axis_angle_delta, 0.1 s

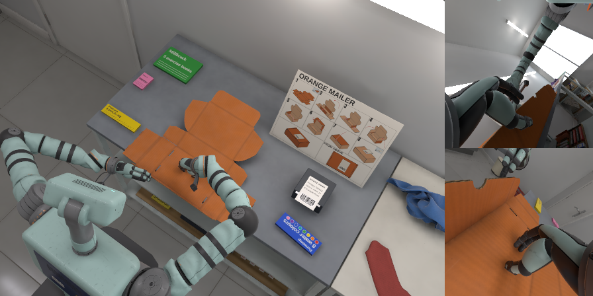R 530 6 835, 6 0 -100, 9 100 1, 30, tips 13 17 104, 18 60 105, 4 61 105. L 397 100 888, 29 -78 -56, -16 53 -83, 35, tips 9 -13 105, 18 -60 106, 4 -61 105. Base. Camera 16 -489 2300, 40 27 -87, 57 -82 1

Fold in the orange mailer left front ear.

right position: -0.1 -0.2 -0.9; rotation: -0.74 0.67 0.09 0.5; gripper: 3.1; thumb: 0.3 -0.1 0.0; index: 0.0 0.0 0.1; middle: 0.0 0.0 0.0
left position: -0.7 2.1 -0.5; rotation: 0.93 0.03 -0.36 7.7; gripper: 3.0; thumb: 0.4 -0.5 0.0; index: 0.1 0.0 0.0; middle: 0.0 0.0 -0.1
base: 0.0 0.0 0.0
